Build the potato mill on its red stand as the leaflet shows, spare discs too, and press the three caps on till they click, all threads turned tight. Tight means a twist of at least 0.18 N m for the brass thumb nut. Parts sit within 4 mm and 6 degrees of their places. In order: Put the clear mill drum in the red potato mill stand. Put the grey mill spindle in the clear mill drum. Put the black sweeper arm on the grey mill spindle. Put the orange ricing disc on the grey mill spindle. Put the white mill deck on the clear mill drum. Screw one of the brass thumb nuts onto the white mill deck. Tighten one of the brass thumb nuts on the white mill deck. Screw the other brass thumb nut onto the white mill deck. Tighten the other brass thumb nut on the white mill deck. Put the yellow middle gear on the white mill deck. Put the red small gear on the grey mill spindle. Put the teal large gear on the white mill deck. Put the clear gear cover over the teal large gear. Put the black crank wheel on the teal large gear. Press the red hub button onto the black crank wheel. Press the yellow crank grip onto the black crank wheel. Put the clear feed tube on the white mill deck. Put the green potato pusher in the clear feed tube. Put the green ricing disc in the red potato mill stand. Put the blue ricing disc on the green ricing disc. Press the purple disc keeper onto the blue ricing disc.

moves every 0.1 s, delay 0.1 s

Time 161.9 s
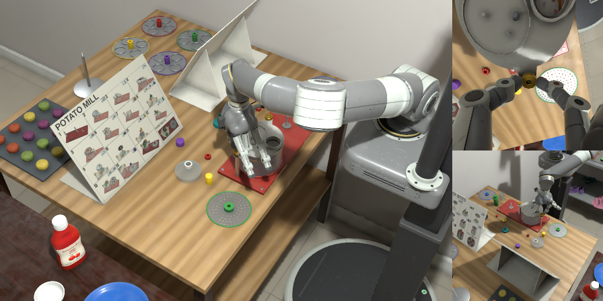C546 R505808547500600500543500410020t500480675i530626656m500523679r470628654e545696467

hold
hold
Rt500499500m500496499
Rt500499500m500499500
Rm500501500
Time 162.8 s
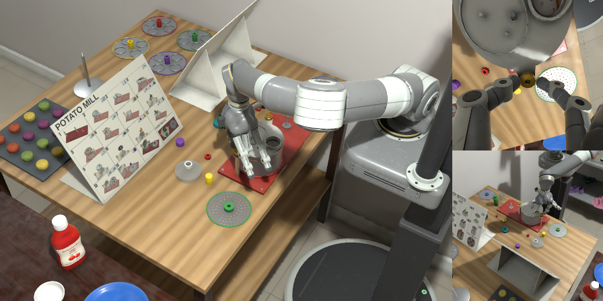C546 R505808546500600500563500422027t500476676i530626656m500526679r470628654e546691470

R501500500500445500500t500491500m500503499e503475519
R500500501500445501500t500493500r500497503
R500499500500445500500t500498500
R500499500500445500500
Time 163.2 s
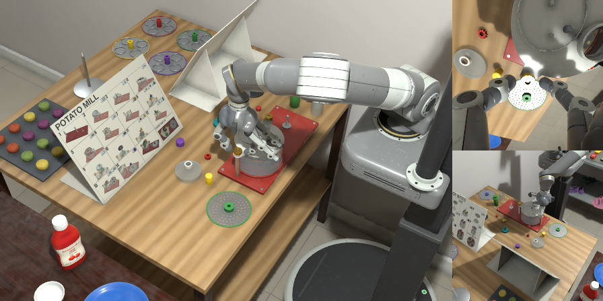C546 R506808546500600500600500497038t500468676i530625656m500529678r470626656e547679480

R500499500500445500500
R500500500500446500500
R500500500500446501500
R500499500500445501500e505482525
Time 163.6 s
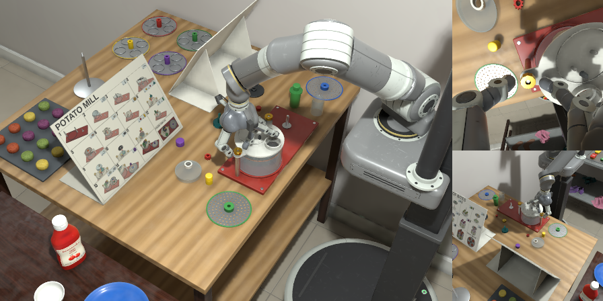C546 R505808546500600500567500574038t500468676i530625656m500529678r470625657e549669492

R501499500500445500500
R501500500500446500500
R500500501500446500500
R500499501500445500500
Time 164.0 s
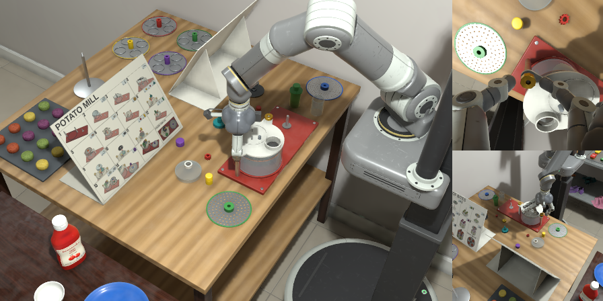C546 R506808546500600500487500599038t500468676i530625656m500529678r470625657e552662504

R500499500500445500500
R500500499500446500500
R500500500500446500500e504494521
R501499501500446500500
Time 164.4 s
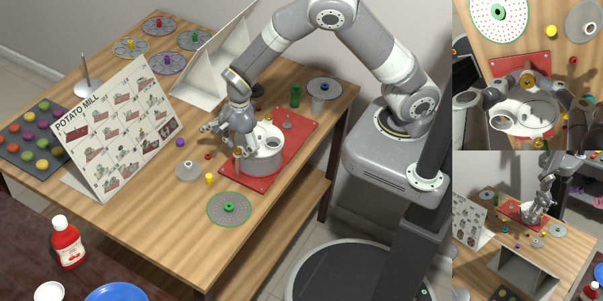C546 R505808546500600500416500554038t500468676i530625656m500529678r470625657e554659515

R501499500500446500500
R500500500500445500500
R500500500500445500500
R500500501500446500500
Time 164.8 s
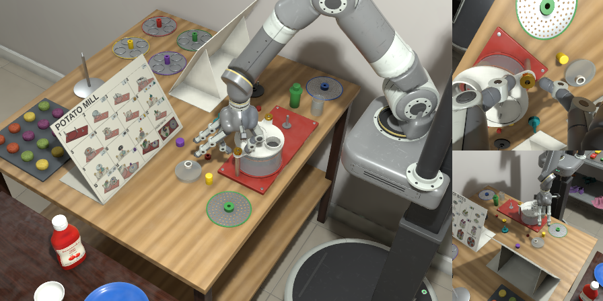C546 R506808546500600500404500471038t500468676i530625656m500529678r470625657e556656525

R500500501500446500500e502499517
R500500500500445500500
R500500499500445500500
R500500500500446500500
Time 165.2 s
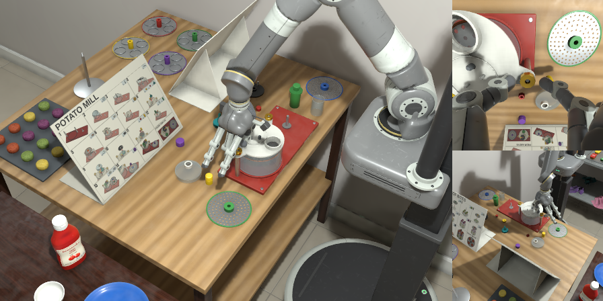C546 R505808546500600500460500409038t500468676i530625656m500529678r470625657e558656534

R500500501500446500500
R500500501500446500500
R500500500500446500500
R501500500500445500500e503501516
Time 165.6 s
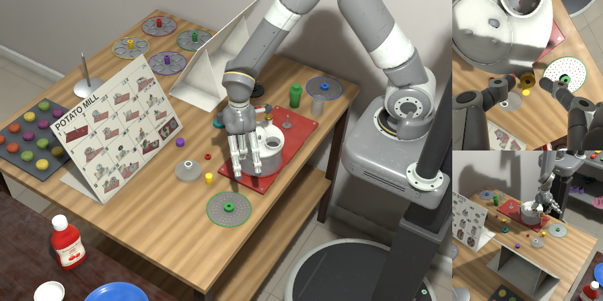C546 R505808546500600500543500410038t500468676i530625656m500529678r470625657e560656543

R501500500500448500500
R500500500500467500500
R499500500500489500500
hold
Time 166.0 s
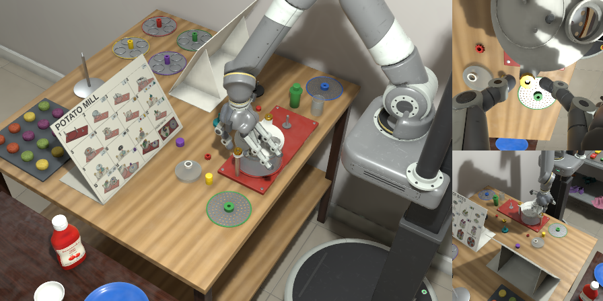C546 R506808547500600500588500452038t500468676i530625656m500529678r470625657e561657547

hold
Rt500507500i500501499m500496500r500503497
Rm500496501
Rt500507501m500496501
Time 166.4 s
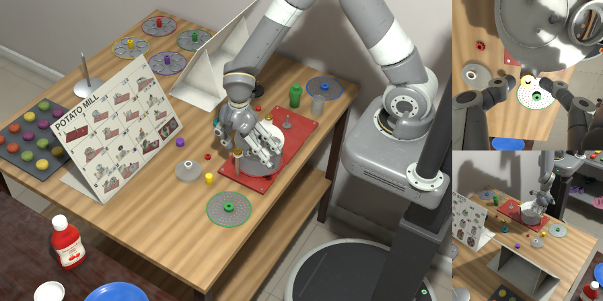C546 R505808546500600500588500452033t500471676i530625656m500528678r470626656e560657547

Rt500507500m500495500r500503497
Rm500494500
Rm500494499
Rt500505499m500494499r500501499
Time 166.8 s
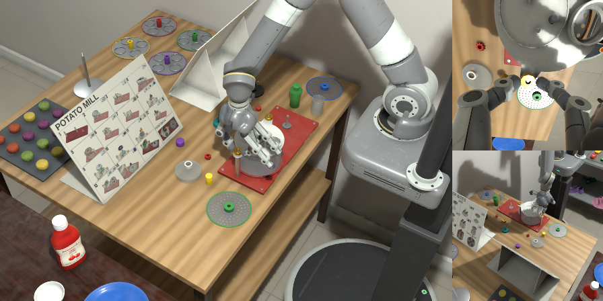C546 R505808546500600500587500451023t500477676i530626656m500523679r470628653e560657547

Rt500507498m500493498
Rt500509498m500492498
Rt500510497
R501500500t500511497
hold
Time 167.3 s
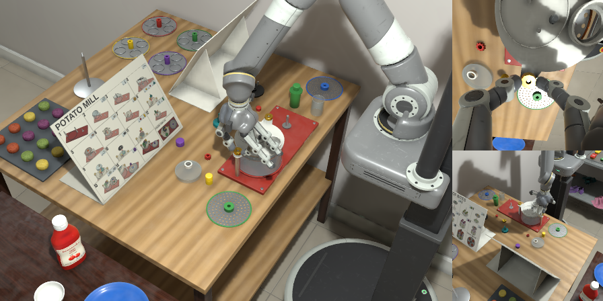C546 R505808546500600500587500452021t500479676i530626656m500523679r470629653e561657547

R501500500500504500500
R502500500500524500500
R502500500500546500500
R502500499500556500500
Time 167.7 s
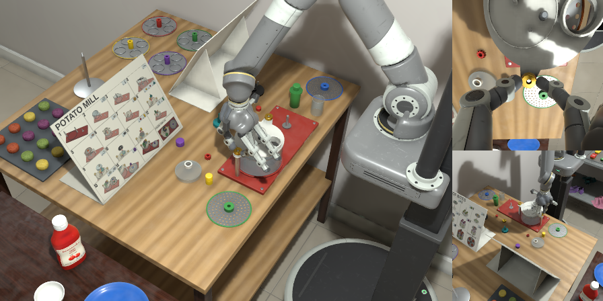C546 R505808547500600500564500423021t500479676i530626656m500524679r470629653e560656544

R502500499500557500500
R501500499500557500500e496499478
R501500498499557500500
R500500498499557500500
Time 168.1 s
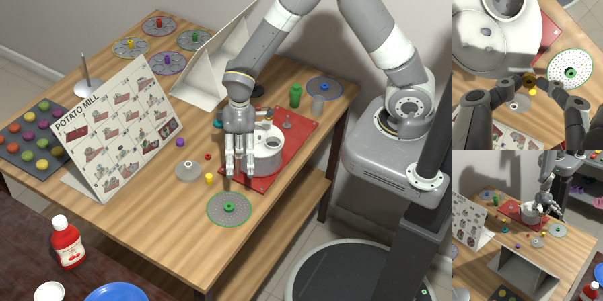C546 R506808547499600500481500402021t500479677i530626655m500523679r470629653e558656536

R500500498500556499500e495501477
R500500498500556499500
R499500498500556500500
R499500498500557500500
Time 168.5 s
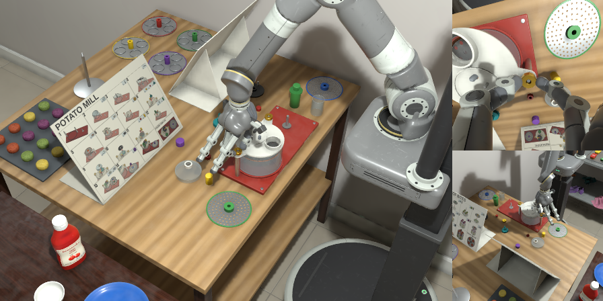C546 R506808547500600500413500451021t500479677i530626655m500523679r470629653e556656527

R499500499500557500500e495504475
R498500499500556500500
R498500499500556500500
R498500500500557500500
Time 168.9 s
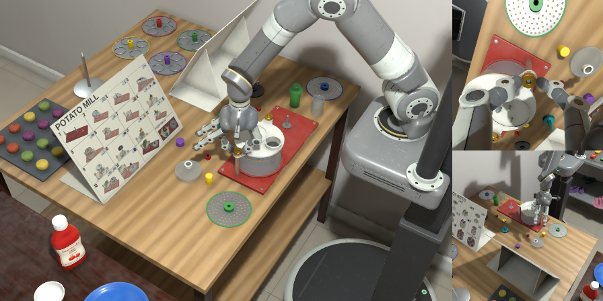C546 R506808546501600499407501536021t500479677i530626655m500523679r470629653e554658516

R498500500501557500500
R498500500501556500500e495509472
R498500501500556501500
R499500501500557501500
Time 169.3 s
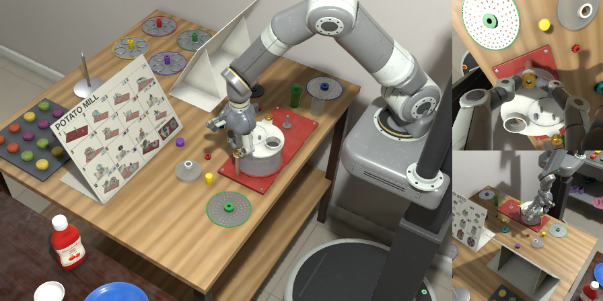C546 R506808546500600499468501595021t500479677i530626655m500523679r470629653e552662505

R499500501500557500500
R499500502500556500500e494517469
R500500502501556500500
R500500502501556499500
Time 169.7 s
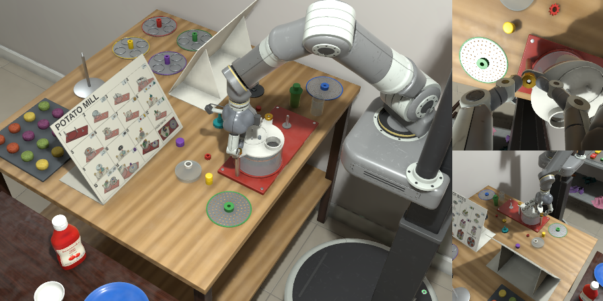C546 R505808546500600500553500585021t500479677i530626655m500523679r470629653e550669492

R500500502500556500500
R501500501500556500500
R502500501500556500500
R501500501500556500500
